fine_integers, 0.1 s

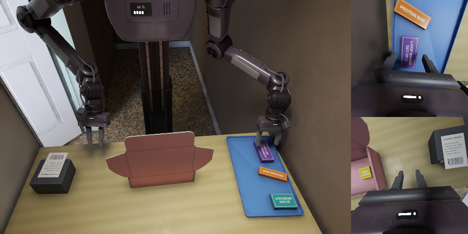R 261 -255 131, 49 -8 -87, -16 -99 0, 33. L 284 455 77, 21 -1 -98, -5 -100 0, 71. Base. Camera 866 -11 824, -72 8 -69, 11 99 1
26077,-25499,13127,29889,-2380,7917,3259,28442,45550,7746,31168,-765,3329,7090,0,0,0

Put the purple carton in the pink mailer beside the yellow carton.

26070,-25500,13126,29895,-2383,7920,3259,28374,45508,4564,31179,-756,3323,7091,11,3,2
